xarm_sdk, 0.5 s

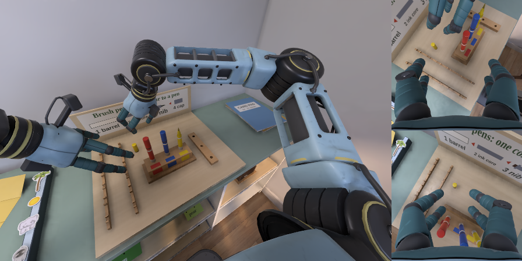R 523 -58 197, 44 25 -86, 50 -87 0, 45, tips 19 -31 131, 19 30 131, -19 31 131, -19 -30 131. L 422 37 209, 29 -49 -82, -86 -51 0, 112, tips 18 65 131, 19 -65 131, -19 -65 131, -19 65 131. Base. Camera 126 -43 469, 64 -38 -67, -51 -86 0
right.set_servo_cartesian([522.5, -58.1, 196.9, -179.8, -30.3, 29.9])
right.set_gripper_position(340)
right.move_thumb(18.7, -30.6, 131.1)
right.move_index(18.6, 30.2, 130.7)
right.move_middle(-18.6, 30.6, 130.9)
right.move_ring(-18.6, -30.1, 131.1)
left.set_servo_cartesian([421.8, 37.4, 209.3, 179.9, -34.8, -59.4])
left.set_gripper_position(850)
left.move_thumb(18.5, 64.9, 131.2)
left.move_index(18.6, -64.7, 131.0)
left.move_middle(-18.6, -64.8, 131.1)
left.move_ring(-18.6, 64.7, 131.0)
base.move(0.0, 0.0, 0.0)

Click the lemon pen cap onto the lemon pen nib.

right.set_servo_cartesian([584.2, -11.1, 105.9, -180.2, -34.6, 30.3])
right.set_gripper_position(339)
right.move_thumb(18.7, -31.4, 130.7)
right.move_index(18.6, 30.8, 131.2)
right.move_middle(-18.6, 29.7, 130.9)
right.move_ring(-18.6, -29.2, 131.1)
left.set_servo_cartesian([421.4, 37.7, 209.4, 179.9, -34.8, -59.4])
left.move_index(18.6, -64.8, 131.0)
left.move_middle(-18.6, -64.9, 131.0)
